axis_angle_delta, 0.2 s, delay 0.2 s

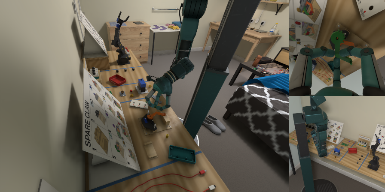R 121 361 108, 14 37 -92, -73 -59 -35, 14, tips 0 -15 135, 14 8 136, -13 8 136. Base. Camera 13 814 565, 27 -72 -64, -92 -38 5

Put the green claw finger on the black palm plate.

position: -3.8 1.6 -2.8; rotation: -0.62 -0.02 0.79 35.4; gripper: 0.0; thumb: 0.0 0.3 -0.1; index: -0.9 -0.5 -0.6; middle: 0.8 -0.3 -0.5
base: 0.0 0.0 0.0
